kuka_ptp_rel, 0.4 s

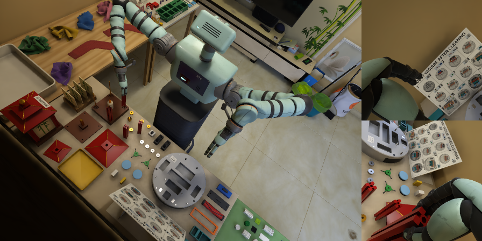R joints 2 107 -12 140 104 -38 7, 304 -267 322, 0 0 -100, 65 76 0, 19, tips 13 24 105, 18 55 106, 4 55 106. L joints 11 127 19 123 131 -74 68, 364 292 555, 1 0 -100, -100 -1 -1, 81, tips 13 10 103, 18 -89 104, 3 -90 105. Torso joints 355. Base. Camera 827 252 1320, -51 -15 -85, -59 78 22

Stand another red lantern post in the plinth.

R: PTP_REL {A1 15.19, A2 22.79, A3 -18.12, A4 -3.35, A5 19.42, A6 15.05, A7 -6.62}
R: GRIP(4.4)
L: PTP_REL {A1 -0.12, A2 0.24, A3 0.11, A4 0.20, A5 -0.07, A6 0.23, A7 0.19}
SET_torso({t1 0.8})
